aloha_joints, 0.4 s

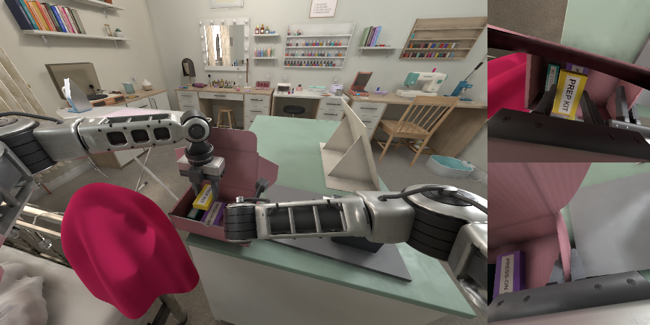R joints 80 0 -102 100 37 -90 105, 437 81 47, 66 1 -75, 1 -100 0, 9. L joints 93 53 -94 107 92 -89 56, 429 225 110, -1 0 -100, 3 -100 0, 44. Torso joints 362. Base. Head 16 34. Camera 126 24 454, 80 23 -56, 27 -96 0
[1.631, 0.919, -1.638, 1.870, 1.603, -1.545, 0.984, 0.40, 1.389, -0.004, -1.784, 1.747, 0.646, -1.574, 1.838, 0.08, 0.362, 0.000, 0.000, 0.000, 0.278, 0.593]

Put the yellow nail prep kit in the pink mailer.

[1.626, 0.921, -1.641, 1.871, 1.597, -1.537, 0.984, 0.31, 1.362, -0.011, -1.806, 1.726, 0.617, -1.556, 1.850, 0.23, 0.362, 0.000, 0.000, 0.000, 0.277, 0.593]
